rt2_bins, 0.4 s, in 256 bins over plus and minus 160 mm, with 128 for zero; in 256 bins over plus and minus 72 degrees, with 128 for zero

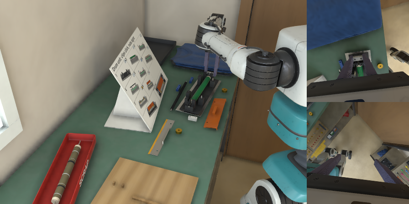R 289 -331 321, 0 0 -100, 0 -100 0, 128. L 611 101 51, 1 0 -100, -66 -75 -1, 35. Base. Camera -620 752 782, 80 -24 -55, -28 -96 1

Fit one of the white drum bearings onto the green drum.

0 128 128 128 128 128 128 0 128 128 136 128 128 128 205 128 128 128
